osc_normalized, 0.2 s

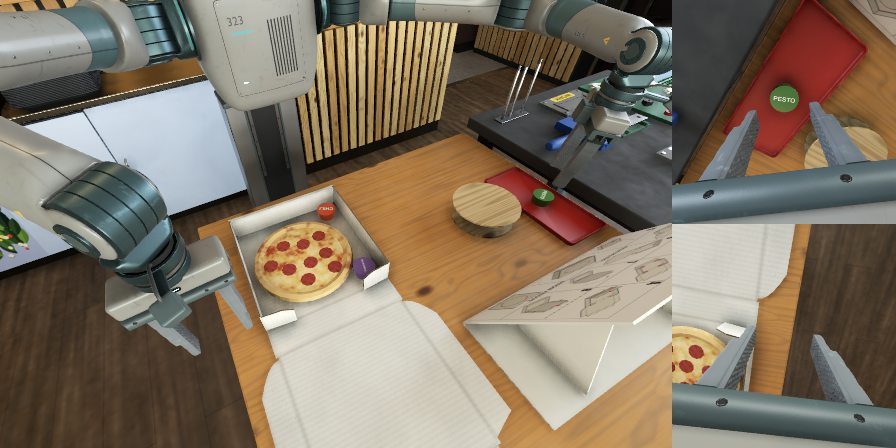R 665 -300 122, 0 7 -100, -1 -100 -7, 70. L 647 479 96, -10 -10 -99, 67 -74 0, 65. Base. Camera 952 -224 571, -63 28 -72, 46 89 -6

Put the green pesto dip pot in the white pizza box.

[0.000, 0.000, 0.000, 0.000, 0.000, 0.000, -0.09, 0.000, -0.006, -0.216, 0.007, -0.008, 0.013, -0.01, 0.000, 0.000, 0.000]
